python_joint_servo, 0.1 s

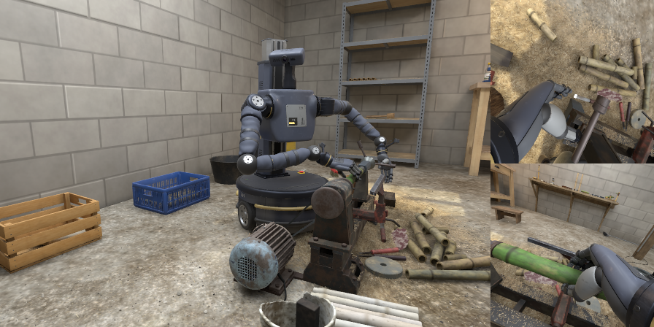R joints 34 25 -71 115 13 -41 58, 416 117 344, 5 55 -83, 78 50 38, 32, tips 15 20 124, 22 67 125, 5 66 125, -11 65 122, -28 87 110. L joints 88 120 -130 94 131 -37 42, 236 556 283, 42 -76 -50, -20 -61 76, 95, tips 14 5 124, 21 -105 125, 4 -105 125, -13 -106 122, -28 -102 103. Torso joints 169. Base. Camera 1443 -949 679, -88 43 -19, 44 90 0
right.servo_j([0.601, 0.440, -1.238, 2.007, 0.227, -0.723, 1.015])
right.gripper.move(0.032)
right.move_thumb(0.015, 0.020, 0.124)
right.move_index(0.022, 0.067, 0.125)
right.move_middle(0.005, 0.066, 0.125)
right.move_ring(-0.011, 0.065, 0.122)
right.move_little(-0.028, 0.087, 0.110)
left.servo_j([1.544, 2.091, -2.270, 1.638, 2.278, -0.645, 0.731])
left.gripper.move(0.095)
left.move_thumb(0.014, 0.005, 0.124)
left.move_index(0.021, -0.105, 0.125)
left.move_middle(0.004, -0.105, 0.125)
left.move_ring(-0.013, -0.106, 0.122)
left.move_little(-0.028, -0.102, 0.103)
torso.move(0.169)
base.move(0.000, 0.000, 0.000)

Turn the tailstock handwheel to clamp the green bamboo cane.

right.servo_j([0.596, 0.439, -1.235, 2.010, 0.220, -0.728, 1.019])
right.gripper.move(0.017)
right.move_thumb(0.021, 0.063, 0.107)
right.move_index(0.020, 0.045, 0.117)
right.move_middle(0.005, 0.052, 0.120)
right.move_ring(-0.011, 0.058, 0.119)
left.servo_j([1.397, 2.179, -2.055, 1.757, 2.235, -0.713, 0.827])
left.gripper.move(0.096)
left.move_thumb(0.016, 0.007, 0.123)
left.move_little(-0.028, -0.104, 0.103)
